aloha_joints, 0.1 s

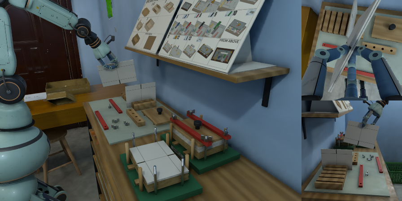R joints 17 -10 122 29 26 92, 456 -86 293, 60 1 -80, -50 -77 -39, 3, tips 0 -14 147, 6 3 146, -6 4 145. Torso joints 268. Base. Camera -191 -1073 513, 64 69 -35, 72 -69 -4
[0.290, -0.166, 2.132, 0.498, 0.458, 1.598, 0.02, 0.000, -0.014, 0.147, 0.006, 0.003, 0.146, -0.006, 0.004, 0.145, 0.268, 0.000, 0.000, 0.000]

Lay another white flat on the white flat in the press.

[0.437, -0.143, 2.119, 0.618, 0.511, 1.508, 0.00, 0.000, -0.002, 0.141, -0.001, -0.006, 0.140, 0.001, -0.005, 0.139, 0.268, 0.000, 0.000, 0.000]
